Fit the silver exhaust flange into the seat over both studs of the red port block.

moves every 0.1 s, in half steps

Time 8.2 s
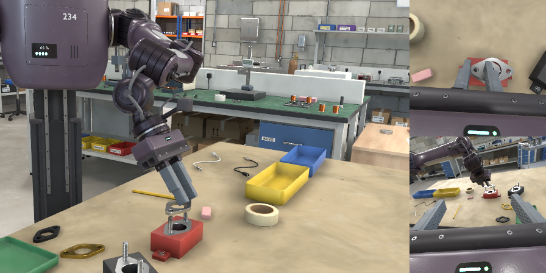C512 R383524456599507485484514402110e291544534 L496567433552581473454499411022e485508523

L501500504
L502504507
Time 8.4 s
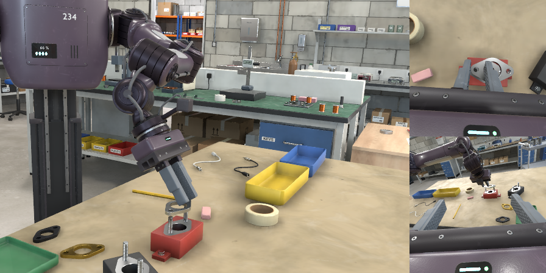C512 R383524456599507485484514402110e291544534 L496567433552581473454499411022e485508523

L502506507
L501506504
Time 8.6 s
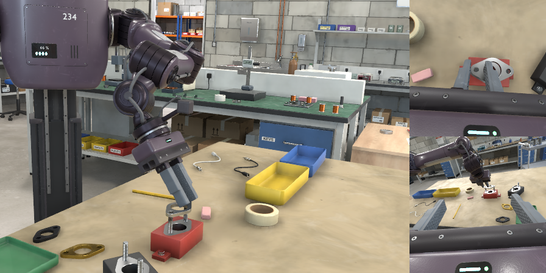C512 R383524456599507485484514402110e291544534 L496568433552581473454499411022e485508524

L499504502
L499506502
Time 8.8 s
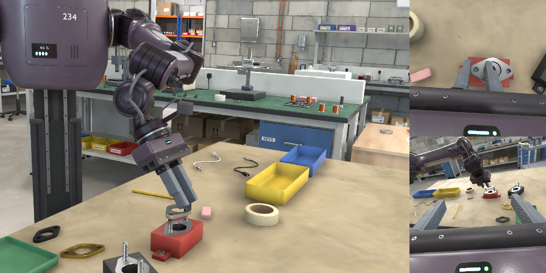C512 R383524456599507485484514402110e291544534 L496569433552581473454499411022e485508524

L501506504
L501508504
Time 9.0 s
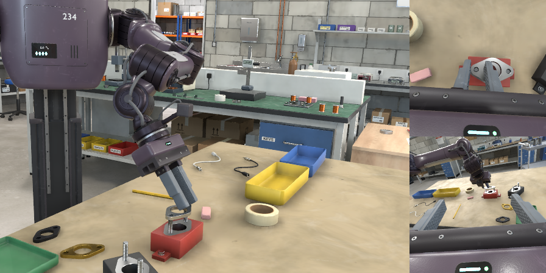C512 R383524456599507485484514402110e291544534 L496569433552581473454499411022e485509524

L501506503
hold
